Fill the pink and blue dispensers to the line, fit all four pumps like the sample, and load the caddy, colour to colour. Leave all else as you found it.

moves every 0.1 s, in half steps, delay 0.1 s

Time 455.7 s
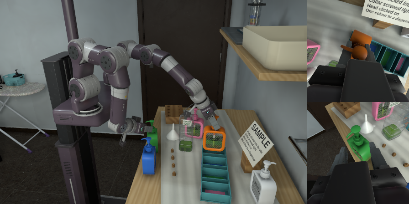C524 R488647506546550573585500447056e463550462 L571642493550586501501500400031e495560534

hold
L500496504
hold
hold
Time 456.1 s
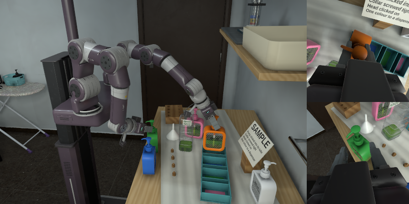C524 R488647506546550573585500447056e463550462 L571642494550587501501500400031e495561534

hold
hold
hold
hold
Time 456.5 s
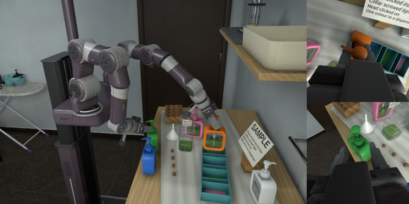C524 R488647506546550573585500447056e463550462 L571642494550587501502500400031e495561534

L502500496510498498500
L504504492518498496500
L504512492514500496500
L502514498
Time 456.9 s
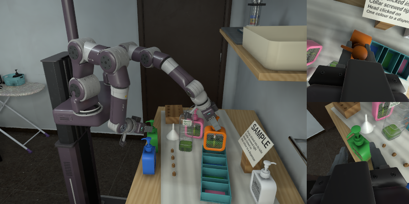C524 R488647506546550573585500447056e463550462 L572643493551586507502507400031e496565531

L498514502
L496510502
L494506496
L494500492498500500500
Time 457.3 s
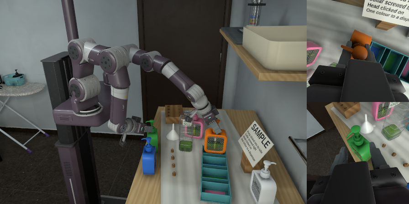C524 R488647506546550573585500447056e463550462 L573647492552585509502509400031e496568530

L498502500494500502500
L502500512488500502500
L502502516486500502500
L500502516490500502500
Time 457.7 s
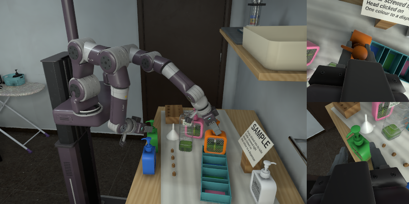C524 R488647506546550573585500447056e463550462 L573648492551586505502505400031e496568531

hold
hold
hold
hold
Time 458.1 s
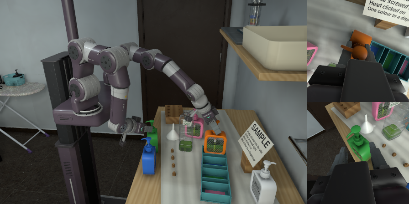C524 R488647506546550573585500447056e463550462 L573649494550587502502501400031e497566533

L498496504
hold
hold
L498510502
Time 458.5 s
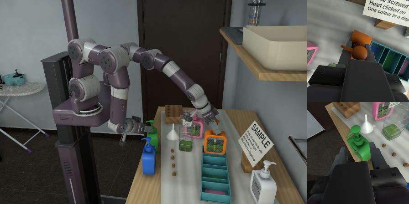C524 R488647506546550573585500447056e463550462 L573649494550587502502501400031e497566533

L498524504
L498528504
L498520502
L498512502
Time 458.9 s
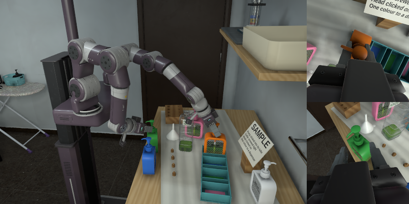C524 R488647506546550573585500447056e463550462 L573653494550587502502501400031e497569532

L498502502
hold
hold
L498500502
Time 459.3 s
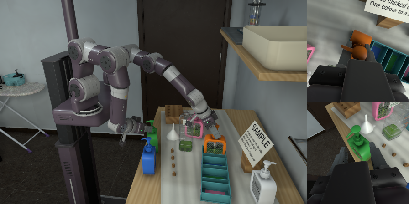C524 R488647506546550573585500447056e463550462 L573655494550587502502501400031e498571532

hold
hold
L498498502498500500500
hold
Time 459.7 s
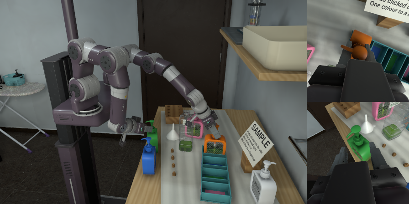C524 R488647506546550573585500447056e463550462 L573655494550586502502501400031e498571532

hold
hold
hold
hold
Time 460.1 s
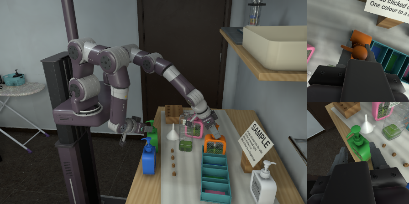C524 R488647506546550573585500447056e463550462 L573655494550586502502501400031e498571532

hold
hold
hold
hold
